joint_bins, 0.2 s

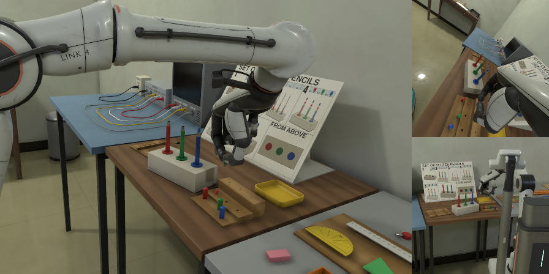R joints -4 9 82 4 106 -122, 540 170 102, -1 1 -100, -2 100 1, 0, tips 25 55 154, 27 76 157, 9 64 92, -14 60 82, -30 59 74. Torso joints 162. Camera 249 -454 388, 34 89 -32, 94 -34 6

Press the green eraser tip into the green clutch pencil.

120 122 115 125 131 156 0 128 128 128 128 128 128 128 128 127 128 128 127 128 128 128 128
